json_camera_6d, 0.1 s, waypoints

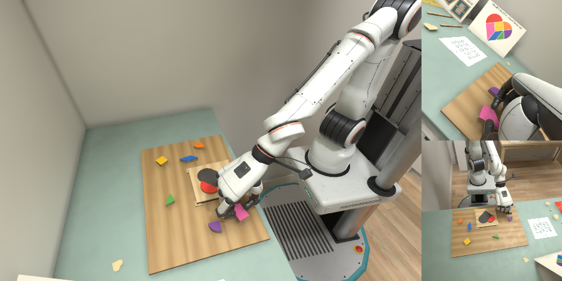R 84 216 696, 4 75 66, -90 31 -31, 13, tips 25 41 155, 25 89 157, 9 62 97, -14 57 87, -30 57 78. Base. Camera 649, -3 -75 -66
{"arm": {"position": [0.084, 0.216, 0.696], "rotation": [0.437, 0.581, -0.687, -0.899, 0.314, -0.307], "gripper": 0.013, "thumb": [0.025, 0.041, 0.155], "index": [0.025, 0.089, 0.157], "middle": [0.009, 0.062, 0.097], "ring": [-0.014, 0.057, 0.087], "little": [-0.030, 0.057, 0.078]}, "base": [0.000, 0.000, 0.000]}

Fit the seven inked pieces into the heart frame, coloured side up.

{"arm": {"position": [0.080, 0.206, 0.693], "rotation": [0.434, 0.587, -0.684, -0.900, 0.314, -0.302], "gripper": 0.000, "thumb": [0.025, 0.047, 0.152], "index": [0.026, 0.083, 0.154], "middle": [0.009, 0.062, 0.095], "ring": [-0.014, 0.058, 0.084], "little": [-0.030, 0.057, 0.076]}, "base": [0.001, 0.000, 0.000]}
